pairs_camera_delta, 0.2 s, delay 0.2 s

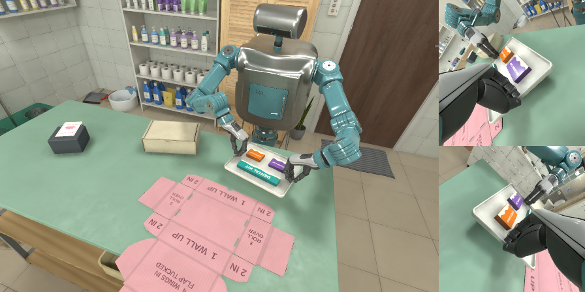R 75 24 949, -5 83 55, 81 35 -46, 0, tips 16 40 124, 21 53 125, 4 53 126. L 273 120 841, -11 80 59, 80 42 -42, 0, tips 15 -38 124, 21 -51 125, 4 -51 125. Base. Camera 1465, 3 -78 -63

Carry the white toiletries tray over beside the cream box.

R: position x=-76 y=-15 z=-33 rotation rx=+0.4 ry=-5.1 rz=-4.0 grip=+1 thumb thumb_x=+2 thumb_y=+18 thumb_z=-7 index index_x=-1 index_y=-12 index_z=-5 middle middle_x=+0 middle_y=-7 middle_z=-3 | L: position x=-60 y=-30 z=-14 rotation rx=+0.2 ry=-5.2 rz=-4.2 grip=+1 thumb thumb_x=+2 thumb_y=-16 thumb_z=-6 index index_x=-1 index_y=+9 index_z=-4 middle middle_x=+1 middle_y=+8 middle_z=-4 | base forward=+0 left=+0 turn_left=+0.0
